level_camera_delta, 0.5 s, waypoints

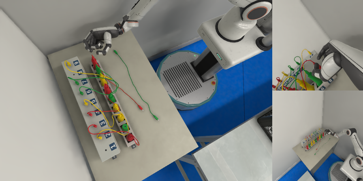R -176 752 450, -27 22 -94, -96 -6 27, 7, tips 26 46 155, 26 86 156, 9 61 96, -14 59 84, -31 58 76. Base. Camera 891, 7 95 31, 100 -7 0

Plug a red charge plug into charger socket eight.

R566497505522482510501t498500500i499501500m500500508r500499509l501499506 B500500500
